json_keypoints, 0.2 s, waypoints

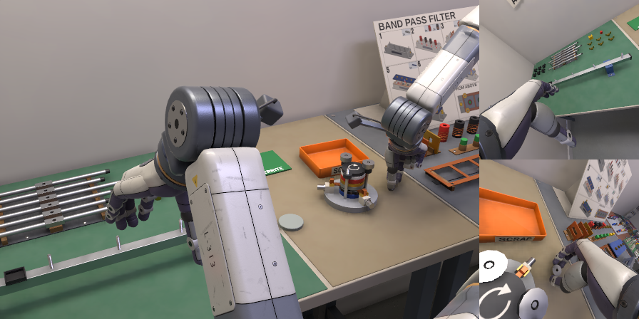R 467 -193 17, 0 0 -100, 36 -93 0, 22, tips 15 27 125, 25 64 126, 6 64 125, -10 43 56, -22 42 51. L 438 446 241, 0 0 -100, -100 0 0, 96, tips 15 12 123, 21 -106 124, 4 -106 125, -13 -107 122, -28 -104 102. Base. Camera -7 771 665, 61 -62 -50, -72 -70 -1
{"right": {"points": [467.1, -193.0, 137.0, 459.3, -173.0, 17.1, 474.6, -212.2, 17.0], "thumb": [15.5, 27.0, 124.8], "index": [24.7, 63.7, 126.0], "middle": [6.4, 64.3, 125.3], "ring": [-9.9, 43.1, 55.6], "little": [-21.9, 41.7, 50.9]}, "left": {"points": [438.2, 445.6, 361.4, 380.2, 445.6, 241.4, 496.2, 445.5, 241.4], "thumb": [15.0, 12.0, 123.1], "index": [21.1, -105.7, 124.2], "middle": [4.0, -106.2, 125.3], "ring": [-12.5, -106.9, 121.5], "little": [-28.1, -104.4, 102.2]}, "base": [0.0, 0.0, 0.000]}

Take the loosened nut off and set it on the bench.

{"right": {"points": [467.1, -193.0, 136.9, 457.4, -168.1, 17.0, 476.5, -217.0, 16.8], "thumb": [15.5, 22.5, 124.0], "index": [24.3, 70.2, 125.1], "middle": [6.3, 69.8, 124.9], "ring": [-9.9, 41.1, 59.6], "little": [-21.4, 39.2, 55.0]}, "base": [-0.1, -0.1, 0.000]}
